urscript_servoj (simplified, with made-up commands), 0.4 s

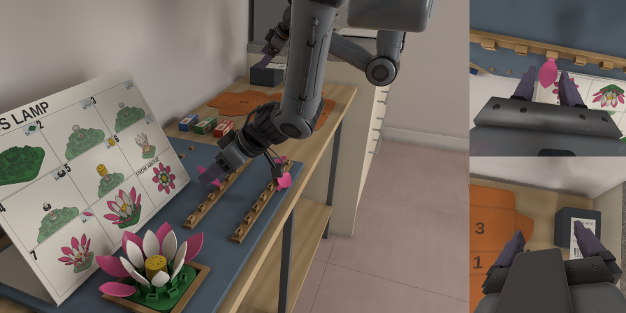R joints -5 3 -1 123 29 -80 -51, 494 -309 133, 60 -11 -79, 27 -90 33, 94. L joints 47 98 -127 128 39 -27 70, 272 447 57, 69 6 -72, -8 100 1, 43. Torso joints 436. Base. Camera -158 1121 512, 43 -78 -46, -88 -48 0
right: servoj([-0.0843, 0.0507, -0.0213, 2.1447, 0.5115, -1.3892, -0.8848])
right: rq_move(0)
left: servoj([0.8145, 1.7065, -2.2093, 2.2352, 0.6737, -0.4675, 1.2207])
left: rq_move(137)
set_torso([0.436])
set_base([0.000, 0.000, 0.0000])

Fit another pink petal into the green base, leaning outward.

left: servoj([0.8313, 1.7333, -2.1651, 2.2496, 0.5526, -0.4899, 1.2710])
set_base([0.000, 0.000, 0.0001])
